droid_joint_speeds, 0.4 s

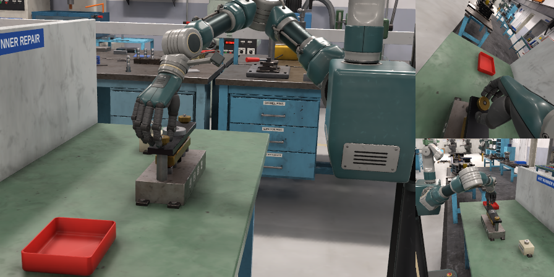R joints 129 38 -122 114 124 -38 -13, 459 7 145, -1 0 -100, 32 95 0, 38, tips 15 21 125, 21 73 126, 4 73 126, -12 74 122, -28 76 109. Torso joints 573. Base. Camera 170 1202 450, 15 -96 -24, -99 -16 2

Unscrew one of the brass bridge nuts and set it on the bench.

[0.90, -0.80, -0.92, 0.33, -0.64, 0.80, 2.18, 0.61, 0.000, 0.000, 0.000, 0.000, 0.000, 0.000, 0.000, 0.000, 0.000, 0.000, 0.000, 0.000, 0.000, 0.000, 0.000, 0.000, 0.000, 0.000, 0.000]
